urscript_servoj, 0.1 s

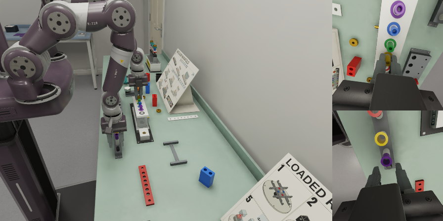R joints 2 46 27 126 0 -19 -86, 282 -198 864, 1 0 -100, 99 -10 0, 36. L joints -17 31 46 75 0 28 -79, 442 73 921, 0 0 -100, -99 10 0, 13. Torso joints 807. Base. Camera 241 -871 1436, 31 79 -53, 94 -34 4
servoj([0.0416, 0.7948, 0.4791, 2.1946, -0.0049, -0.3318, -1.5034]) # right
rq_move(158) # right
servoj([-0.2926, 0.5352, 0.8108, 1.3142, -0.0013, 0.4826, -1.3793]) # left
rq_move(220) # left
set_torso([0.807])
set_base([0.000, 0.000, 0.0000])

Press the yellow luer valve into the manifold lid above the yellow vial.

servoj([0.0412, 0.7948, 0.4751, 2.1917, -0.0048, -0.3228, -1.5030]) # right
servoj([-0.2911, 0.5775, 0.8169, 1.2891, 0.0007, 0.4591, -1.3823]) # left
rq_move(255) # left
set_torso([0.806])
set_base([0.000, 0.000, -0.0001])
